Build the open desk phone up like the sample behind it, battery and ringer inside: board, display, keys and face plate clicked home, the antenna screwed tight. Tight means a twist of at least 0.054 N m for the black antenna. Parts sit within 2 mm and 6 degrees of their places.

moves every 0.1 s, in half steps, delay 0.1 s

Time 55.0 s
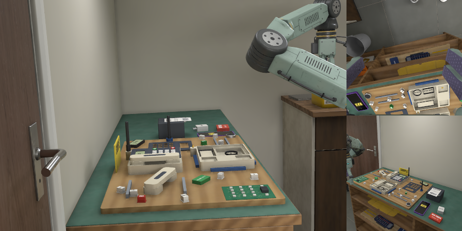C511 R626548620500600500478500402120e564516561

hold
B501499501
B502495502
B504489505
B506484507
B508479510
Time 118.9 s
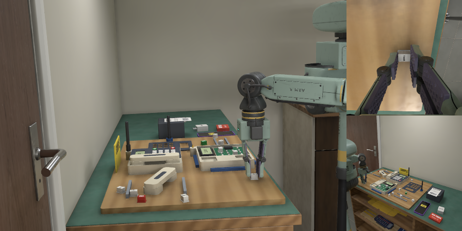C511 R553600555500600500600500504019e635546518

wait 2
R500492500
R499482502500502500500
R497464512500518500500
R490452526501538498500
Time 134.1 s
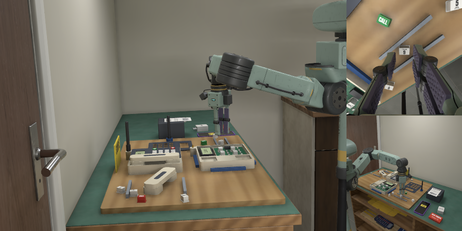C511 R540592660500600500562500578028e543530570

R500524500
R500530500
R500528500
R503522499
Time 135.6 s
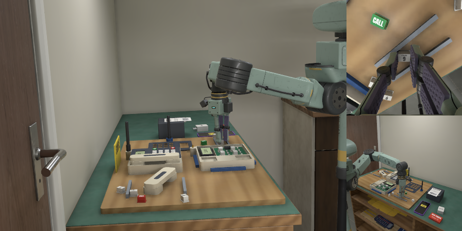C511 R540600660500600500562500578020e542533570

R500500500500500500493
R500500500500500500504
hold
hold
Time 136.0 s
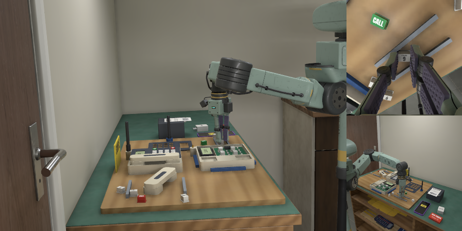C511 R540600660500600500562500578019e542533570

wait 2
R500494500
R501482498500502500500
R501464494500506500500
R500450487500514500500
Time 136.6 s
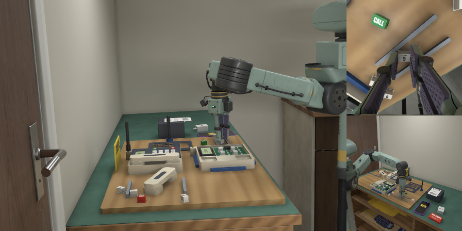C511 R540597660500600500563500577019e543531569

R500452469500542500500
R500462453500570500500
R500478445500586500500
R500492445498590499500
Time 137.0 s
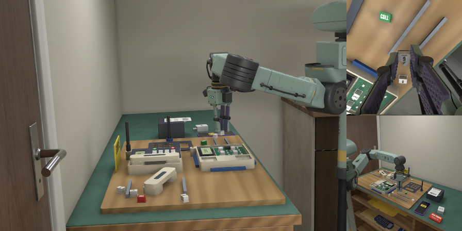C511 R540588653500600501587500550019e547533561

R500498445497592501500
R502500445499590502500e518550458
R502500450498588499500e525524457
R500502449498590499500e533506458
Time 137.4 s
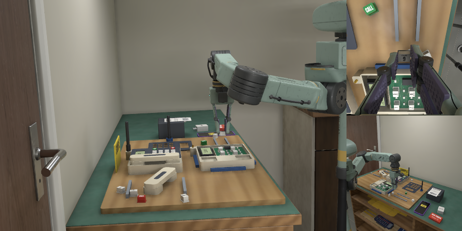C511 R541587641499600501599501486019e552541551

R500500449498592499500e541488456
R501500447500590500500e541502456
R501500447500590500500e546496455
R500502445500590500500e547502458
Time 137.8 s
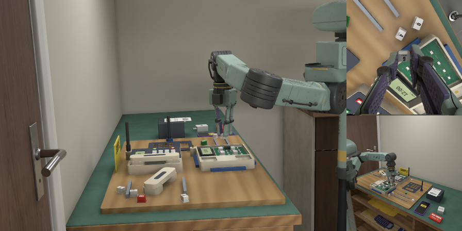C511 R540587631500600500575500434019e558541544

R502502441498588499500e551496458
R501504443500582500500e550506462
R500508453500562500500
R500512467500538500500
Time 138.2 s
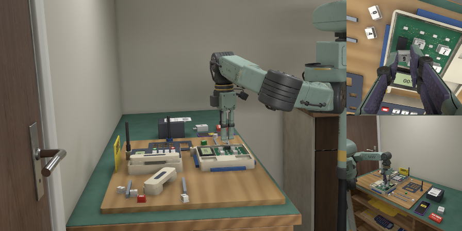C511 R541588619500600501520501402019e569541534

R502510483497518501500
R501504494497506501500
hold
hold
